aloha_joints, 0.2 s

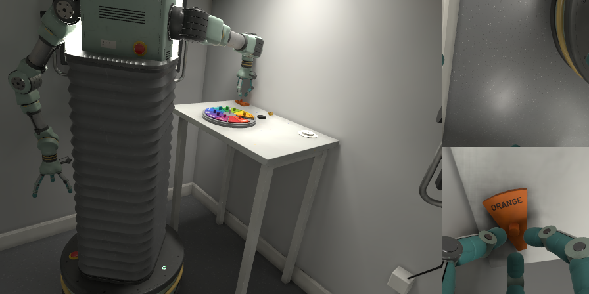R joints 77 43 -83 49 -127 99 63, 601 -449 920, 0 0 -100, -4 100 0, 21, tips 0 -19 147, 16 9 147, -16 9 147. L joints 7 42 -90 58 -164 20 -25, 106 388 456, 0 0 -100, 0 -100 0, 142, tips 0 82 147, 71 -41 147, -71 -41 147. Torso joints 431. Base. Camera -1107 -372 1288, 92 0 -38, 5 -99 13
[0.114, 0.731, -1.573, 1.017, -2.863, 0.350, -0.436, 1.00, 0.000, 0.082, 0.147, 0.071, -0.041, 0.147, -0.071, -0.041, 0.147, 1.348, 0.756, -1.442, 0.860, -2.214, 1.732, 1.101, 0.15, 0.000, -0.019, 0.147, 0.016, 0.009, 0.147, -0.016, 0.009, 0.147, 0.431, 0.000, 0.000, 0.000]

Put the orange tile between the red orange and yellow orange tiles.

[0.114, 0.730, -1.573, 1.017, -2.863, 0.350, -0.436, 1.00, 0.000, 0.082, 0.147, 0.071, -0.041, 0.147, -0.071, -0.041, 0.147, 1.338, 0.747, -1.439, 0.839, -2.211, 1.719, 1.095, 0.15, 0.000, -0.019, 0.147, 0.016, 0.009, 0.147, -0.016, 0.009, 0.147, 0.431, 0.000, 0.000, 0.000]
